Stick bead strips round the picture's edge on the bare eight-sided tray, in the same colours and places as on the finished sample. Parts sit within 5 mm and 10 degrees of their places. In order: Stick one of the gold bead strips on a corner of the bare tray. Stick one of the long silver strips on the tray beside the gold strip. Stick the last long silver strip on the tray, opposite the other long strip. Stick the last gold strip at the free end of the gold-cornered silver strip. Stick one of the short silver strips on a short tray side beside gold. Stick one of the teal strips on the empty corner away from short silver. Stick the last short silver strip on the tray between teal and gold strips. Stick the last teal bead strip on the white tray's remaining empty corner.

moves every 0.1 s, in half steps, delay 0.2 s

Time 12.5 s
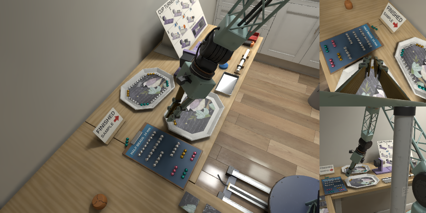C554 R503673363455588482462500593016e597499347

R446492451498466501500
R442500448498466501500
R443504446498466501500
R446510451497466503500
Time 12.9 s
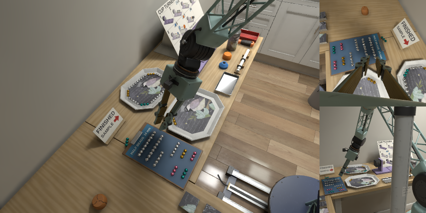C554 R492670352462588471439500579026e592503344

R451514454497466503500
R461518464497470503500
R471516475497478503500
R485512484497486503500
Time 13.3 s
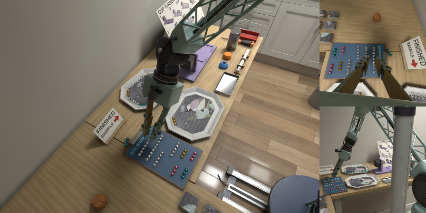C554 R481672342472588461420501561026e582513341

R494506492499494504500
R498504500499498504500
R498500500
hold
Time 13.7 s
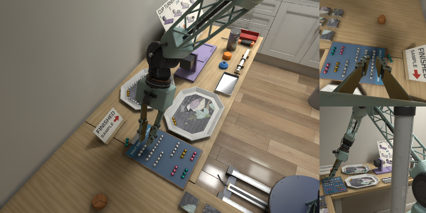C554 R478675339475587458415500553026e578519341

hold
hold
hold
R498516500
R498532501
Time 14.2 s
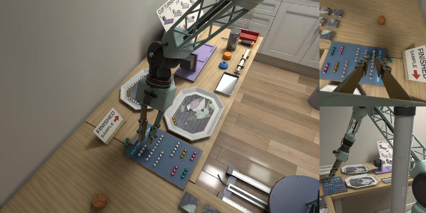C554 R477675339474587458415500553026e578519341

R498534501
R500522500
R500512500
R500508500
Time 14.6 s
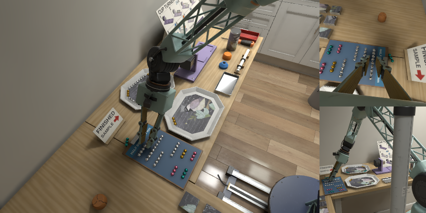C554 R477680339474587458415500552026e576523342

hold
hold
hold
R498500500500500500481
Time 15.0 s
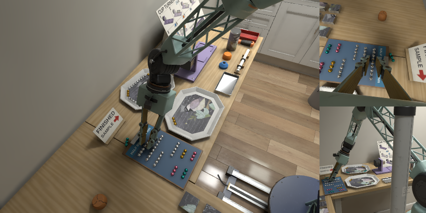C554 R477681339474587458415500553026e575524342

hold
hold
hold
hold
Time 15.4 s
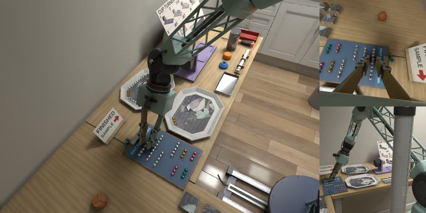C554 R477681339474587458415500553022e575524342

hold
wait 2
R500476500
R505454505
R528448531
